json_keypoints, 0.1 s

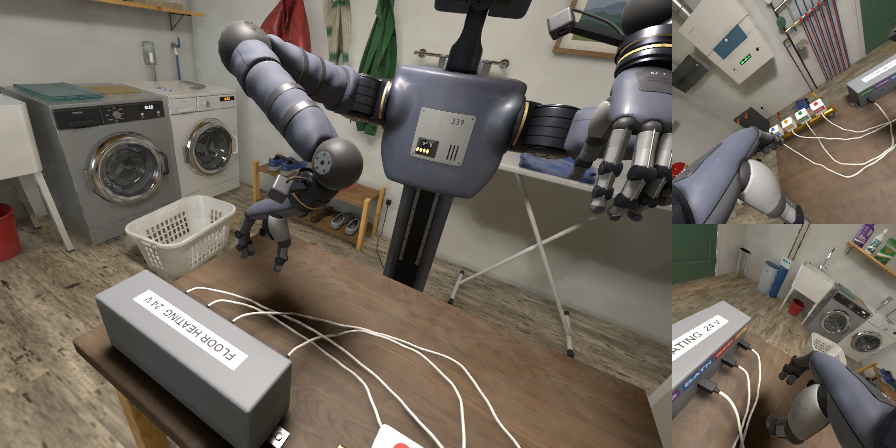R 521 -227 117, 14 -2 -99, -17 -99 0, 52, tips 15 14 124, 24 81 125, 6 81 125, -10 40 66, -22 40 59. L 455 197 341, 0 0 -100, -100 0 0, 96, tips 15 12 123, 21 -106 124, 4 -106 125, -13 -107 122, -28 -104 102. Base. Camera 910 24 459, -83 -26 -50, -36 93 11
{"right": {"points": [504.3, -224.1, 236.2, 526.7, -191.4, 117.3, 514.3, -262.6, 117.3], "thumb": [15.0, 13.8, 124.2], "index": [23.6, 80.9, 125.1], "middle": [6.2, 81.3, 125.3], "ring": [-10.2, 40.3, 65.9], "little": [-21.7, 39.6, 58.9]}, "left": {"points": [455.6, 197.3, 460.6, 397.5, 197.3, 340.7, 513.5, 197.1, 340.6], "thumb": [15.1, 12.0, 123.1], "index": [21.1, -105.6, 124.2], "middle": [4.0, -106.2, 125.3], "ring": [-12.5, -106.9, 121.5], "little": [-28.1, -104.4, 102.2]}, "base": [0.0, 0.0, 0.000]}

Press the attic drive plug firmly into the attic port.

{"right": {"points": [522.1, -258.7, 225.1, 544.1, -230.8, 106.2, 530.5, -292.6, 106.0], "thumb": [15.0, 18.8, 124.2], "index": [23.6, 76.4, 125.0], "middle": [6.2, 76.9, 125.2], "ring": [-10.3, 40.6, 66.0], "little": [-21.4, 39.5, 58.3]}, "left": {"points": [456.0, 196.6, 460.6, 397.8, 196.6, 340.7, 513.8, 196.4, 340.5]}}
